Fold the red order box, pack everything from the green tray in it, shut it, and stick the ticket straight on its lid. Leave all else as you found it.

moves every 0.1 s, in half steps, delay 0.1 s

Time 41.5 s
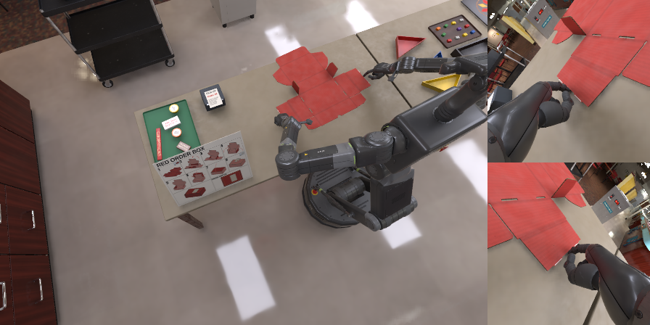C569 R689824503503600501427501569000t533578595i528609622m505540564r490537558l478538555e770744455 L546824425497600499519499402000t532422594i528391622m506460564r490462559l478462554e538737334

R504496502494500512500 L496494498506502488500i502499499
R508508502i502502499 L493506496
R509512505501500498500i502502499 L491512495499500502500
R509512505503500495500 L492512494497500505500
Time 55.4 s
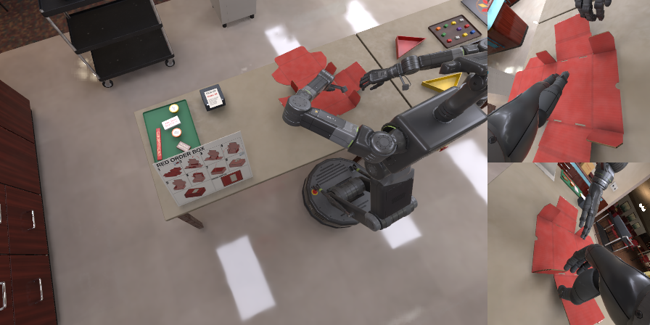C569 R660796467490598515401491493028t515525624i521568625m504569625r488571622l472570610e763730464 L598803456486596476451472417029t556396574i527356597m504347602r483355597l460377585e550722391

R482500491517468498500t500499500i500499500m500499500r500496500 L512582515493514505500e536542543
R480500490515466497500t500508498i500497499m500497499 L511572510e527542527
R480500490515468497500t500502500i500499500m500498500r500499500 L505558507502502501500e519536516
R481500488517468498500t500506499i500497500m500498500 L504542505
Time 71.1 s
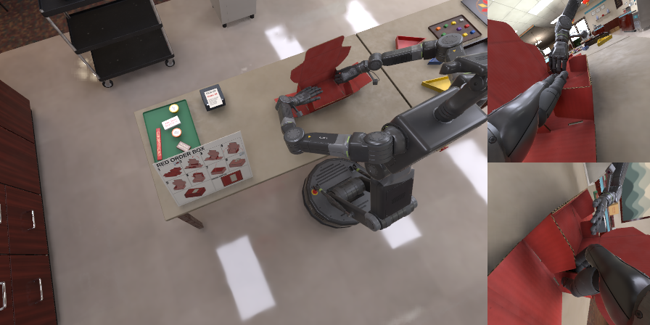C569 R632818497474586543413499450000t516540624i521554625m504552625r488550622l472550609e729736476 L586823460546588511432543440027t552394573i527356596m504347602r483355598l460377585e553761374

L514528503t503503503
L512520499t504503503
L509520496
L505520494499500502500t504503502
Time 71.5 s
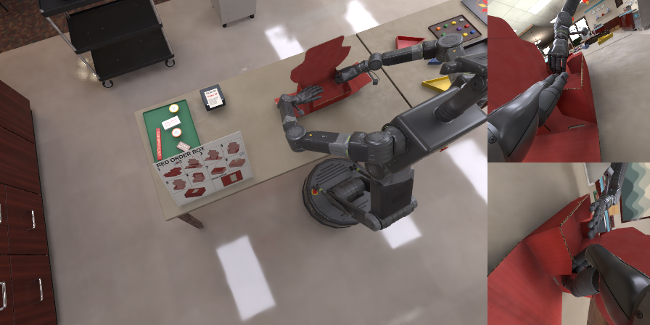C569 R632818497474586544413499450000t516540624i521554625m504552625r488550622l472550609e729736476 L588825462545589511432542440029t554396575i527356596m504347602r483355598l460377585e554762375

hold
hold
hold
Rt505514494i500493497m501497498r500497498l501500500 Lt501502502
Rt502506498i500497499m500499499r500499499 Lt503502502
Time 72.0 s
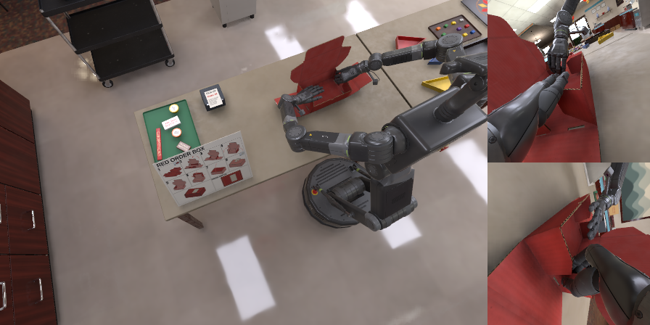C569 R632818497474586544413499450000t516540624i521554625m504552625r488550621l472550609e729736476 L589825462545589511432542440029t555396574i527356596m504347602r483355598l460377585e554762375

Rt500499500i500501500m500501500r500501500l500501500
Rt500499500
Rt500499500i500502500m500502500r500502500l499502500 Lt501501502l501500500
Rt500498500i500502500m500503500r500502500l500503500
Rt500496500i500505500m500505500r500504500l500505500 L500518491t501502501
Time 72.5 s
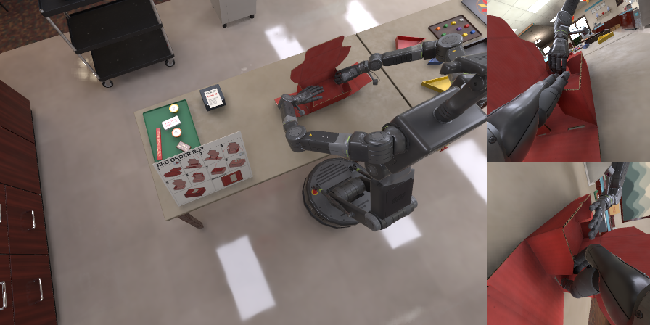C569 R633819497475587543413499450002t515538624i521555625m504554625r488552621l472551609e729737476 L589825462544589512432542440030t557397575i527356596m504347602r483355598l460377585e554762375

Rt500492500i500507500m500509500r500511500l501509500 Lt500501501
Rt500494500r500511500l500511500
Ri500504500l500507500 Lt503502501l499500500
R499496497r500503500l500506500
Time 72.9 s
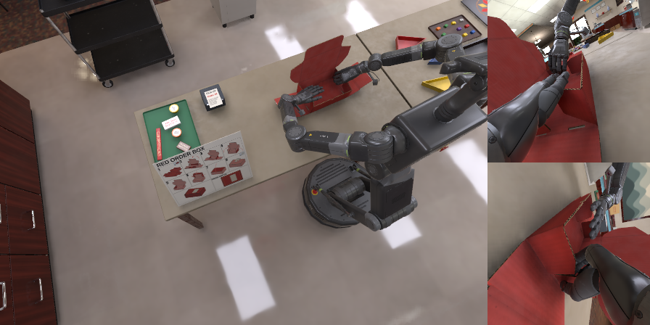C569 R633819497475587543413500450016t515531624i521562625m504562625r488562621l472561609e729737476 L588825462544589512432542440030t556396574i527356596m504347602r483355598l461377585e554762375

R498468499t500494500i500506500m500506500r500506500l500509500
R500428500t500489500i500512500m500511500r500510500l499514500 Lt503502502
R512398506491502495500t500484500i500516500m500516500r500516500l499515500 Lt503502502
R529390513479504489500t500482500i500518500m500517500r500513501l500518500e534446500
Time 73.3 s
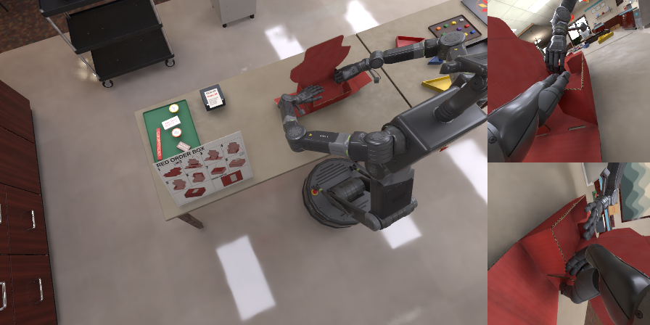C569 R633809498475587543413500450032t515524624i521570625m504570625r488570622l472573609e733730477 L588825462544589512432542440030t558397574i527356596m504347602r483355598l460377585e554762375

R561414522471504487500t500483500i500516500m500516500r500516500l501514500e547464492 Lt498500502
R593446534466504487500r500512500l502508499e557490485 Lt497500502
R614474541463504488500l501503499e560508479 Lt497499501
R618484543462502492500l500502499e545510483 Lt499500501
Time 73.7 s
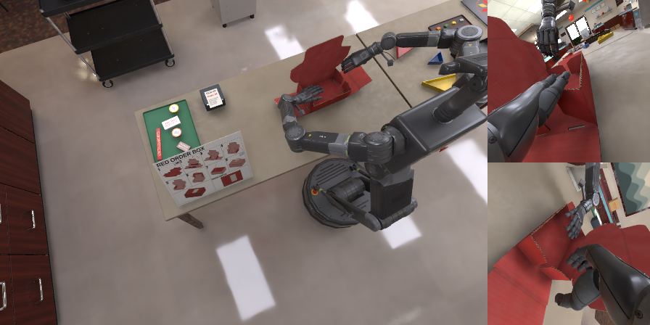C569 R648794503485596524412497453068t515505624i521589625m504588625r488588622l473588610e744726474 L588825462544589512432542440029t556396575i527356596m504347602r483355598l460377585e554762375

R618492543462502499500e538514483 Lt499500501
R619494543463502506500e533518483 Lt501501501
R612516540468500515500l499504499e516532490 Lt501501501
R600542538474500520500e498552495 Lt501501501
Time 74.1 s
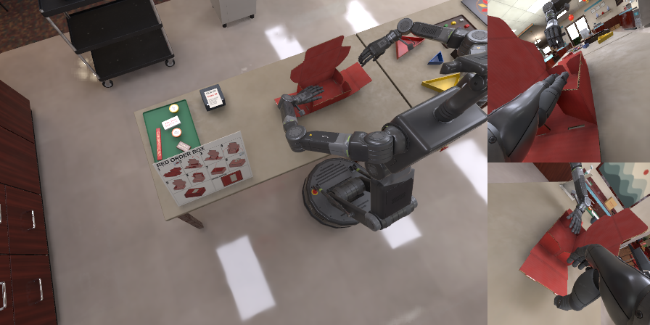C569 R674793511483599498411484457070t515504624i521589625m504589625r488590622l473588610e751730471 L589825462544589512432542440029t555395574i527356596m504347602r483355598l460377585e554762375

R568562526483500516500e484562496
R537568515492500507500e477562497
R513546505 Lt501502502
hold
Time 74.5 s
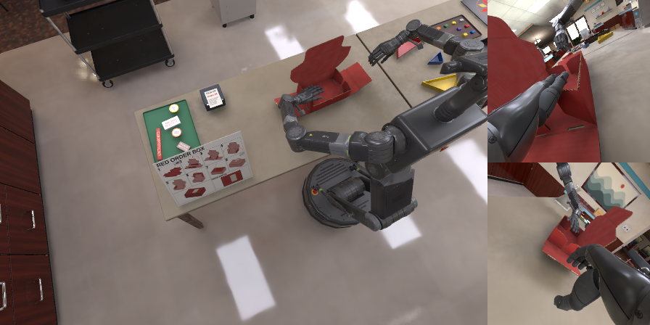C569 R686805516473595487414470459070t515504624i521589625m504589625r488590622l472591608e748741470 L589825462544589512432542440029t555395574i527356596m504347602r483355598l460377585e554762375

hold
hold
Lt501501501
Lt502501501
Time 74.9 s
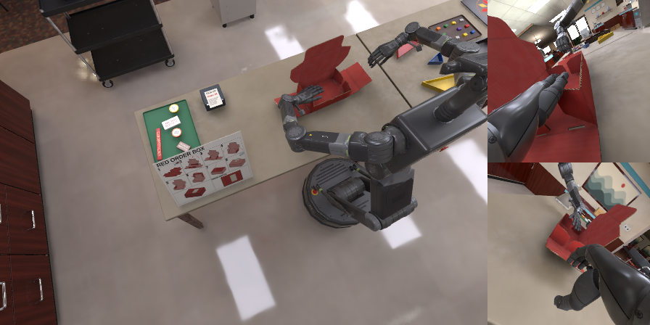C569 R686806516474596487414471459070t515504624i521589625m504589625r488590622l472591608e747741470 L589825462544589512432542440029t554396574i527356596m504347602r483355598l460377585e554762375

R496508498 Ll501500501
R495532497 Lt501501502
R494552495 Lt501501502
R492558494500502500500
R486548493e480536494 Lt503502501
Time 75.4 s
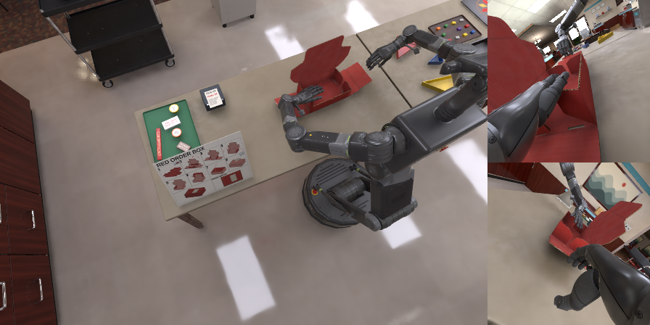C569 R686814515474596487414471459070t515504624i521589625m504589625r488590622l472591608e744746470 L589825462544589512432542440029t555396575i527356596m504347602r483355598l461377586e554762375

R473524486 Lt503502501l499500499
R461496480499500502500 Lt502502501l499500500
R456464480498500504500 Ll499499499
R455444479496500507500
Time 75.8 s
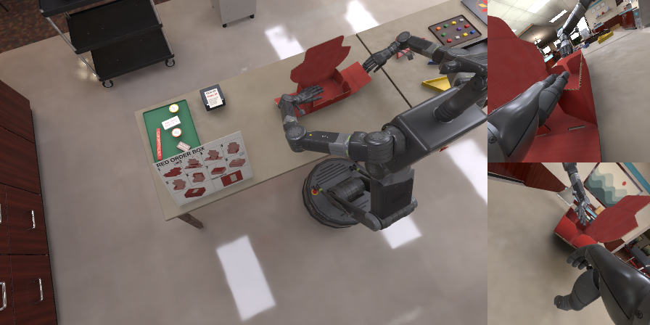C569 R680817512473595487414470460070t515504624i521589625m504589625r488590622l472591608e744749469 L589825462544589512432542440029t556396574i527356596m504347602r483355598l460378587e554762375

R453440478496500512500m501501500 Lt501501502
R448444475494500515500 Lt502501502l500499499
R442452472492500516500 Lt501501502
R437460470490500520500
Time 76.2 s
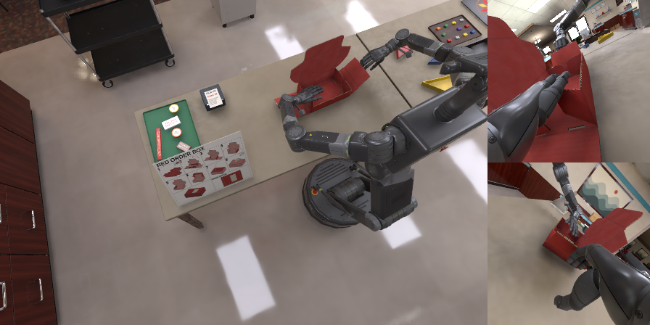C569 R669805508464592484417461461070t515504624i521589625m504589625r488590622l472591608e746747469 L589825462544589512432542440030t556396574i527356596m504347602r483355598l460376584e554762375

R430468466488500523500m500502500e486530493 Lt501502502l500500499
R428478465489500526500e477548488
R423488462487500529500m499502500e465560484 Lt502502501
R422496464486500531500e456568480 Lt502501501l499499498
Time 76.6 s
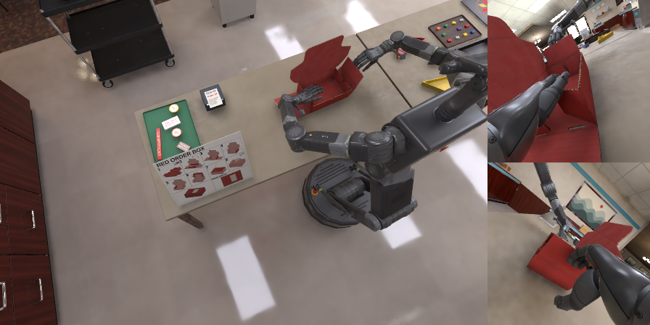C569 R654799500449583476425444465070t515504624i521589625m505589625r488590622l472591608e741756466 L589825462544589512432542440030t555397575i527356596m504347602r483355598l460378586e554762375

R429506468485500533500e448572475 Lt501501501l499499497
R437514470486500531500e443570471 Lt501501501l499499497
R447520473488500528500m500499500e443558471 Ll500499496
R456522477493500514500i500502500m500501500l500501500e453540478 Lt501501501l500498496
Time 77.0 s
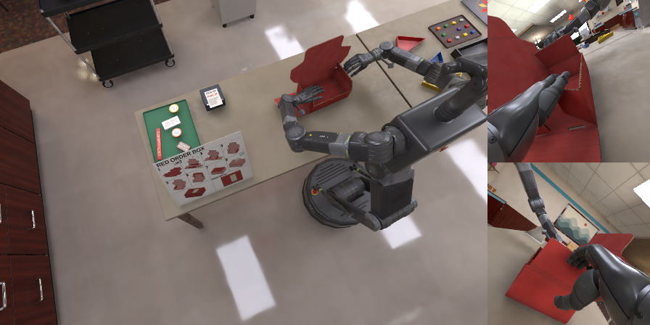C569 R639800493432566468441425472070t515504624i521588625m504589625r488590622l472591608e729770461 L589825462544589512432542440029t556396574i527356596m504347602r483355598l460378587e554762375

R464518482502500496500 Lt500501501l500498495
R470514484510500480500i501500500l501500500 Ll500499497
R479514489516500470500i500499500l500501500 Ll500500498
R485516494516500465500t500503500m500500501r500496500l500497501 Lt501501502l500500499
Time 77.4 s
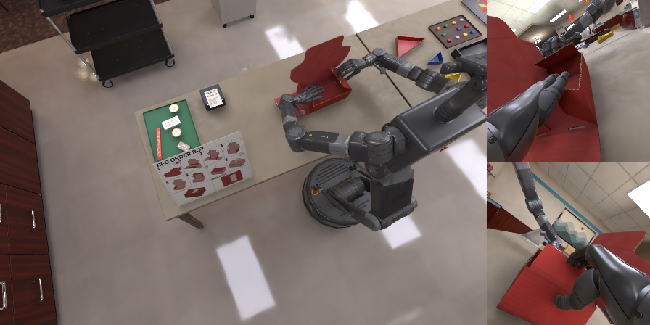C569 R632804490435569470437428471071t515503624i521590625m504590625r488590622l473591609e727771461 L589825462544589512432542440029t554396574i527356596m504347602r483355598l460376582e554762375

R488518494516500465500t500509500i500497500m500498500r500494500l500495501
R489518495515500467500t500510500i500496500m500497500
R493518496513500471500t500509500i500496500m500496500r500496500l500497500 Lt502502501l500500501
R495518497513500475500l499501499
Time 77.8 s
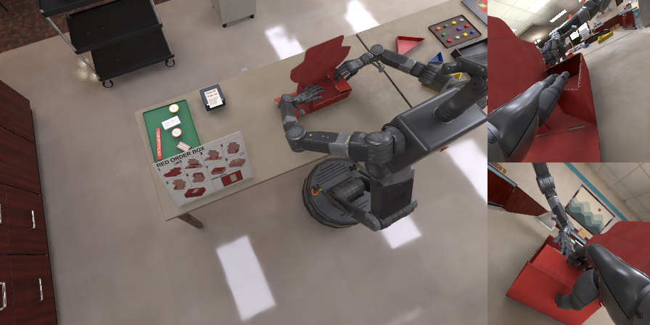C569 R631808490454586478422449464066t515508624i521587625m504589625r488585622l474583611e728765464 L589825462544589512432542440029t555396574i527356596m504347602r483355598l460376581e554762375

R495518497510500480500l499502498 Ll500500502
R496514498507500481500e494482512 Lt501501502
R498512499506500483500t501507500i500495500m500496500r500497500l499500498e496482512 Lt504502502l500501502
R500510500507500486500t501507500m500496500r500496500l499498499e497486510 Lt503502502
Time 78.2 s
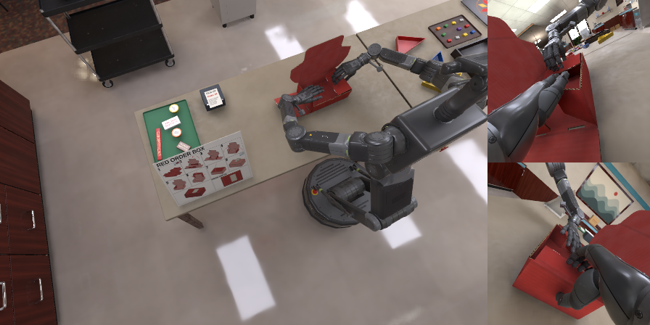C569 R631811490468593485415464461060t515511624i521586625m504587625r488583622l473584609e727762467 L589825462544589512432542440029t556396574i527356596m504347602r483355598l460376583e554762375

R500510500506500488500i500495500m500495500e496488507 Lt501502501l500501502
R500510500506500488500t500506500i500495500r500497500l500498500 Lt501502501l500501502
R502510501505500489500t500506500m500496500l500498500 Lt501501501l500501502
R503510499504500488500i500495500m500496500r500497500l500498500 Lt503502502
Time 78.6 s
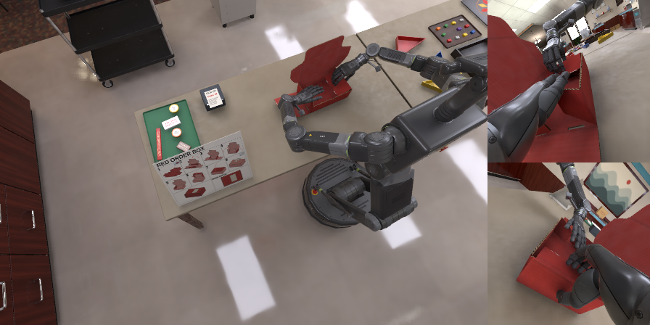C569 R631813490476597489413474459053t515515624i521582625m504584625r488579622l473581609e726759468 L589825462544589512432542440030t555396574i527356596m504347602r483355598l460377585e554762375

R503508499503500490500 Lt504502502
R504506502505500491500t500505500i500495500m500496500l500498500 Lt500501502
R504508502505500491500i500495500l500497500 Lt498501502
R504506502503500490500t500505500i500495500m500496500r500498500
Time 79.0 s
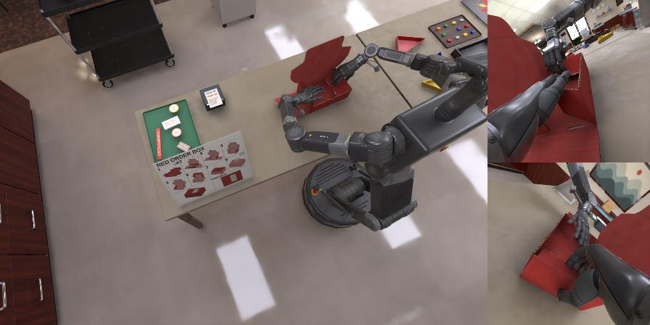C569 R632815490483598492411481458047t515518624i521580625m504581626r488578622l473579609e725758469 L588825462544589512432542440030t557397574i527356596m504347602r483355598l460378586e554762375

R504504502503500490500i499494499m500496499l500497500 Lt499501501
R505504503505500491500t500504499m500496499r500498499
R506502501505500491500t500504499i500494499m500496499r500498499l500497500 Lt502501501
R505502503505500491500m500496500r500498500 Lt503502501
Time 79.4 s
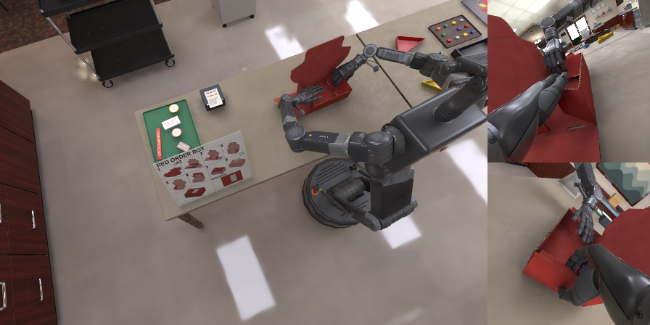C569 R633816491490599495410488458040t515522624i521577625m504578625r488576621l473576609e724756470 L588825462544589512432542440029t553396574i527356596m504347602r483355598l460378586e554762375

R505500503504500493500t501503500i500496500r500500501
R505500503504500493500i500496500l500499500 Ll500499500
R505500503504500493500t500502500i500496500m500497500r500499500l500498500 Lt504502501
R505500503503500495500t500502500i500495500m500496500
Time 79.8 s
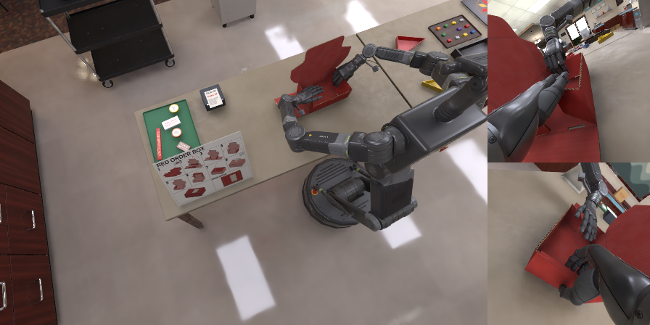C569 R634817491495600498410495458036t516526623i521576625m504577625r488575622l473574609e724755471 L588825462544589512432542440030t554396574i527356596m504347602r483355598l460377585e554762375

R507500504502500496500t500502500l500498500
R507498504t500502500i500495500m500496499r500499500l500498500 Lt501501502
Rt500502500i500495499m500496499r500499500l500498500 Lt500501502
Rt500502500i500494499m500496499l500498500 Lt498500502
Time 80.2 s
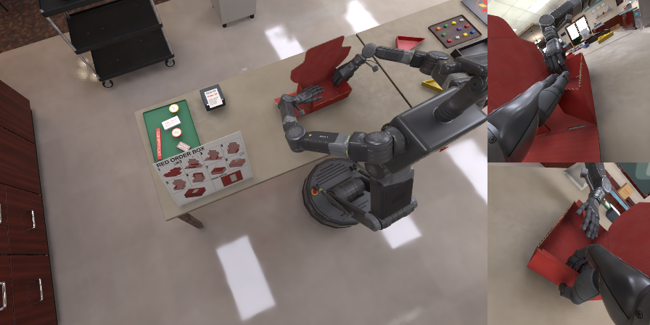C569 R635817492497600499409497458032t516528623i521574626m504575626r488574622l473571609e724755471 L588825462544589512432542440030t557397574i527356596m504347602r483355598l460377585e554762375

R504498502m500496499r500499500 Lt495499502
Rt500502500l500498500 Lt495499502
Rm500496500r500499500 Ll500501500
Rt500502500i500495500m500496500r500499500
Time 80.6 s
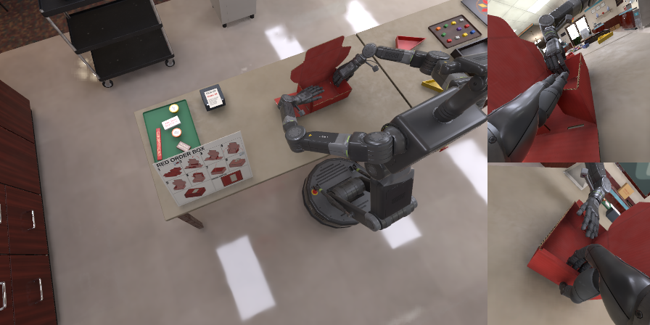C569 R635817492498600499410497458028t516530623i521572625m504573625r488573622l473569609e724755471 L588825462544589512432542440028t552395575i527356596m504347602r483355598l460377585e554762375

Rt500503499i500494499r500499500l500499500 Lt500501501l500500499
Rt500505499i500493499m500495499r500499500l500498500 Ll500500499
Rt500506499i499493499r500499500 Lt502502501l500499499
Rt500506499i499493499m500495499r500498500l500498500 Lt502501501l500498499
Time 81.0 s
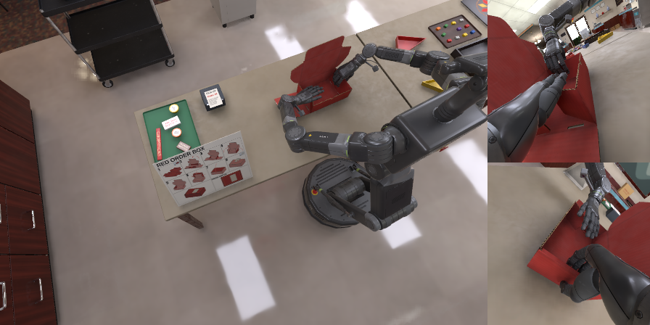C569 R635817492498600499410497458022t516533623i521570625m504570625r488572622l473567609e724755471 L588825462544589512432542440028t550395575i527356596m504347602r483355598l460378585e554762375

Rt500507498i499493499m501495499l500498500 Lt501501501l499498498
Rt500508497i500492498r500498500l500498500 Ll500500501
Rt501509497i500491498m500494498r500498500l500498500 Lt501501501l500501500
Rt501510497i500490498 Lt500501501l500500499
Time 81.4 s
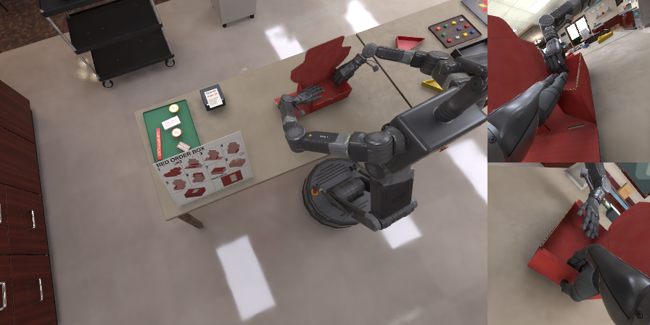C569 R635817492497600499410497458019t516534623i521568625m504569625r488570622l473565609e724755471 L588825462544589512432542440028t551395575i527356596m504347602r483355598l460377585e554762375

Rt501511496m500494498r500498499 Ll500501500
Rt501513496i500490497r500498499 Ll500499499
Rt501514495i499489497m501493498l500499500 L502512492t500500501l499499498
Rt501515495i499488497 L502496492
